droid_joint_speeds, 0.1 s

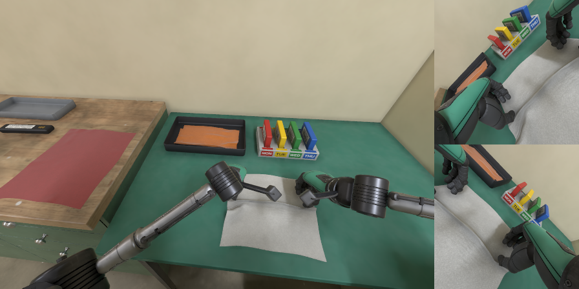R joints 91 72 -116 126 30 -47 71, 435 -220 866, 4 0 -100, 98 17 4, 27, tips 16 27 124, 21 68 126, 4 69 126, -12 69 122, -28 70 110. L joints 26 15 -50 113 1 -85 41, 439 -16 865, 3 1 -100, -98 21 -3, 26, tips 15 -27 124, 21 -68 125, 4 -68 125, -13 -69 121, -28 -71 109. Torso joints 290. Base. Head 6 38. Camera 120 9 1351, 73 8 -67, 10 -100 -1

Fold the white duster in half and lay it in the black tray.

[0.00, 0.00, 0.00, 0.00, 0.00, 0.00, 0.00, 0.64, 0.000, 0.000, 0.000, 0.000, 0.000, 0.000, 0.000, 0.000, 0.000, 0.000, 0.000, 0.000, 0.000, 0.000, 0.000, 0.00, 0.00, 0.00, 0.00, 0.00, 0.00, 0.00, 0.64, 0.000, 0.000, 0.000, 0.000, 0.000, 0.000, 0.000, 0.000, 0.000, 0.000, 0.000, 0.000, 0.000, 0.000, 0.000, 0.000, 0.000, 0.000, 0.00, 0.00, 0.00]
